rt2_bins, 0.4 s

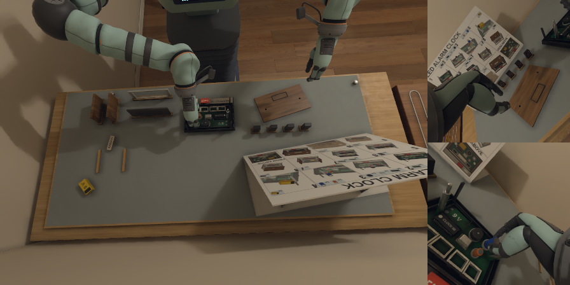R 564 -34 53, 2 -2 -100, 100 -2 2, 6, tips 14 25 104, 14 50 105, 6 37 53. L 466 324 135, 0 -1 -100, -100 9 0, 9, tips 13 -24 104, 13 -54 105, 5 -36 62. Base. Camera 813 46 682, -27 -3 -96, 5 100 -5

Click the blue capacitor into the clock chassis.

0 127 128 125 128 128 128 255 128 128 128 128 128 128 128 128 128 128 128 128 128 128 128 227 128 128 128 128 128 128 128 128 128 128 128 128
